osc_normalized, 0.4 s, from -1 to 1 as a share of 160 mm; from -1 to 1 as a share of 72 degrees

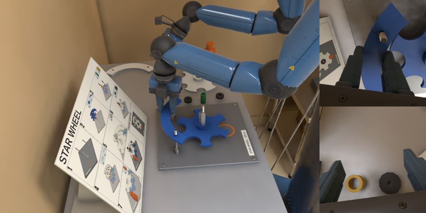R 471 -278 967, 62 14 -77, 22 -98 0, 90. L 453 -24 940, 0 0 -100, -93 37 0, 31. Base. Camera 473 755 1611, 0 -76 -65, -100 5 -7

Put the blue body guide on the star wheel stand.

[0.000, 0.000, 0.000, 0.000, 0.000, 0.000, -0.92, -0.008, 0.003, -0.232, 0.000, 0.000, 0.000, 0.99, 0.000, 0.000, 0.000]
